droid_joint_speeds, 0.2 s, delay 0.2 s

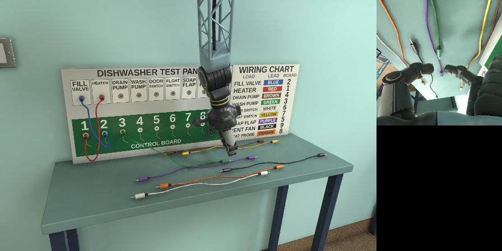R joints -30 65 -33 106 36 24 9, 659 -49 60, -5 -29 -96, 85 -51 11, 22, tips 0 -24 158, 30 123 159, 0 22 160, -30 123 158. Torso joints 705. Camera 118 626 450, 70 -62 -34, -66 -75 3

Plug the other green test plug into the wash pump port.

[-0.01, 0.00, 0.00, 0.00, 0.00, 0.01, 0.01, 0.85, 0.000, 0.000, 0.000, 0.000, 0.000, 0.000, 0.000, 0.000, 0.000, 0.000, 0.000, 0.000, 0.000]
